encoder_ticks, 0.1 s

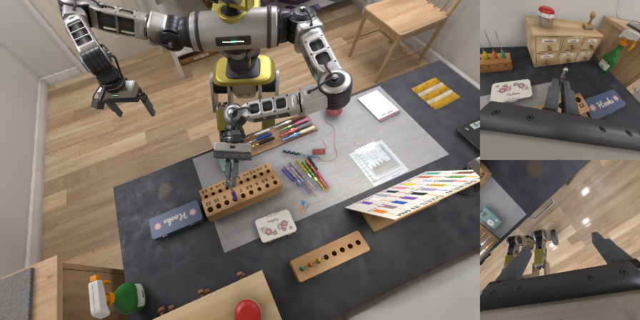R joints -7 112 19 123 -66 88 -143, 323 -336 254, 0 0 -100, 0 -100 0, 110. L joints 90 18 -104 107 18 -80 101, 553 5 192, 91 -6 -41, -6 -100 0, 7. Torso joints 349. Base. Camera 822 113 835, -47 -12 -87, -6 99 -10
1968,3319,2268,3446,1301,3046,426,110,3070,2253,862,3260,2256,1134,3195,7,349,0,0,2048

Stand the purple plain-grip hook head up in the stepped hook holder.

1968,3320,2268,3446,1301,3046,426,110,3045,2245,851,3245,2230,1134,3208,0,349,0,0,2048
